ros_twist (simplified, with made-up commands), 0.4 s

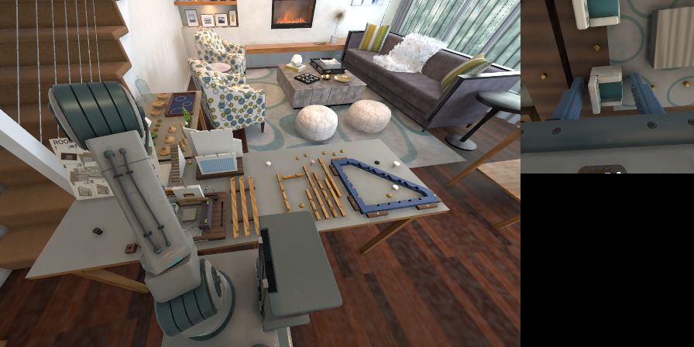R 262 -291 46, 0 0 -100, -100 1 0, 55. Base. Head -97 49. Camera -86 72 741, -8 -66 -75, -99 12 0

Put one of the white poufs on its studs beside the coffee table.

twist: {linear: {x: 0.001, y: -0.001, z: 0.053}, angular: {x: 0.00, y: 0.00, z: 0.00}}
gripper: {position: 0.055}
cmd_vel: {linear: {x: 0.000, y: 0.000}, angular: {z: 0.000}}
head: {pan: 0.00, tilt: 0.00}
